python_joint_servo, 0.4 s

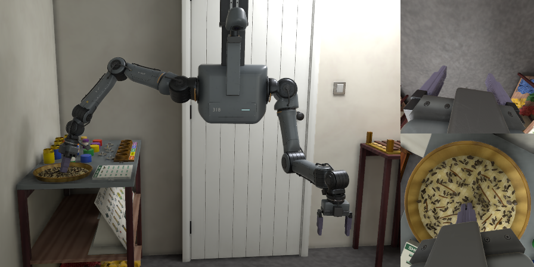R joints 44 118 -106 88 -14 12 120, 103 -808 873, 24 -24 -94, -72 -70 0, 2. L joints 15 5 14 84 7 -99 -22, 502 383 762, 0 0 -100, 0 -100 0, 94. Torso joints 418. Base. Camera 2040 -65 1439, -98 -4 -19, -4 100 1
right.servo_j([0.765, 2.055, -1.844, 1.532, -0.240, 0.217, 2.092])
right.gripper.move(0.002)
left.servo_j([0.258, 0.087, 0.239, 1.461, 0.129, -1.734, -0.381])
left.gripper.move(0.094)
torso.move(0.418)
base.move(0.000, 0.000, 0.000)

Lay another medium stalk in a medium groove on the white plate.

right.servo_j([0.702, 2.173, -1.799, 1.688, -0.194, 0.253, 1.891])
right.gripper.move(0.000)
